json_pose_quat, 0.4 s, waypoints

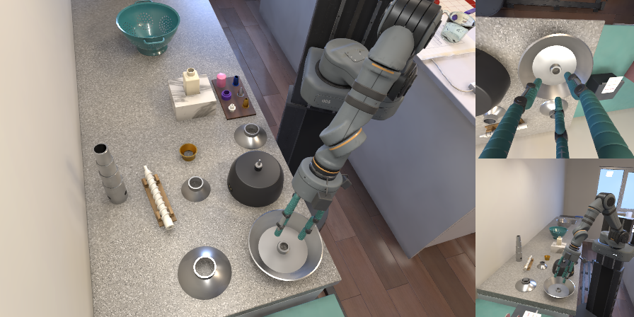R 550 -69 96, 29 -15 -95, 31 95 -6, 58. Base. Camera 978 -176 912, -60 -7 -80, -21 97 8
{"arm": {"position": [0.550, -0.069, 0.096], "rotation": [0.155, 0.151, 0.975, -0.054], "gripper": 0.058}, "base": [0.000, 0.000, 0.000]}

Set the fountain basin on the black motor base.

{"arm": {"position": [0.569, -0.065, 0.022], "rotation": [-0.006, 0.171, 0.985, 0.002]}}
